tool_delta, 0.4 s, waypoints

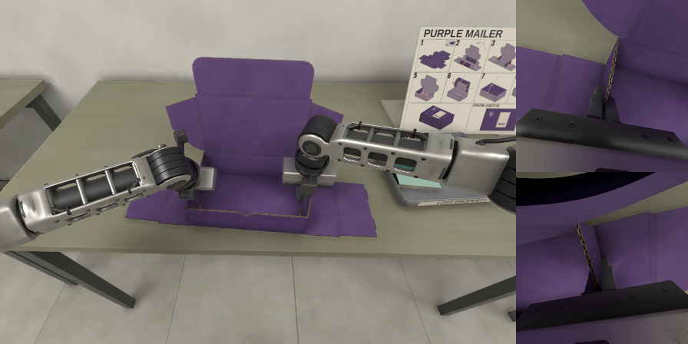R 110 499 348, 0 100 7, 100 0 -8, 3. L -142 487 374, 4 87 50, 100 0 -8, 3. Base. Head 0 50. Camera 515, 0 76 65, 100 0 0

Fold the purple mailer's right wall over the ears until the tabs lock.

R501501464500501500528 L494501508499500500498 B500500500
